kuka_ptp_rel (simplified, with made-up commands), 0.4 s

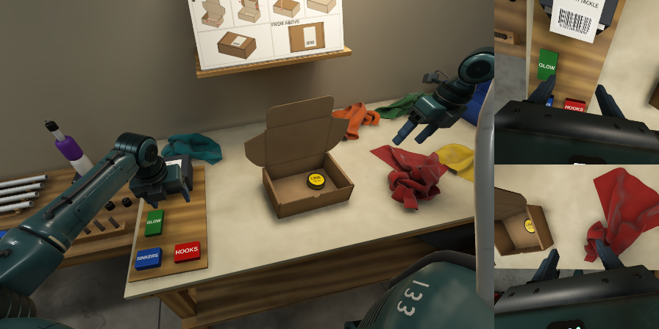R joints 114 61 -107 98 108 -80 32, 486 -291 179, 13 21 -97, 6 -98 -21, 70. L joints 105 65 -106 95 93 -79 28, 496 370 113, 15 -2 -99, -2 -100 1, 76. Torso joints 323. Base. Camera 83 212 600, 71 -9 -70, -20 -98 -7

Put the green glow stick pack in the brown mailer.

R: PTP_REL {A1 0.11, A2 -0.08, A3 0.07, A4 -0.14, A5 0.11, A6 -0.18, A7 -0.03}
L: PTP_REL {A1 -2.37, A2 4.64, A3 -4.91, A4 -5.90, A5 -0.16, A6 6.83, A7 -11.14}
SET_torso({t1 -1.5})
